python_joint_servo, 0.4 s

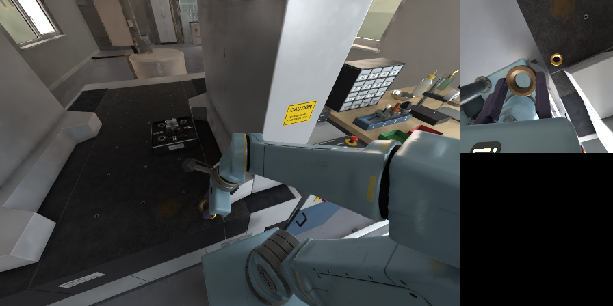R joints -18 -23 0 144 20 56 86, 248 144 244, 13 49 -86, 97 -26 0, 44. Torso joints 494. Base. Camera 18 158 636, 68 -23 -70, -32 -95 0
arm.servo_j([-0.307, -0.410, -0.006, 2.520, 0.354, 0.970, 1.502])
arm.gripper.move(0.044)
torso.move(0.494)
base.move(0.000, 0.000, 0.000)

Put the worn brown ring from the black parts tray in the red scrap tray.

arm.servo_j([-0.308, -0.413, -0.010, 2.520, 0.352, 0.974, 1.499])
arm.gripper.move(0.034)
base.move(-0.001, -0.030, 0.000)
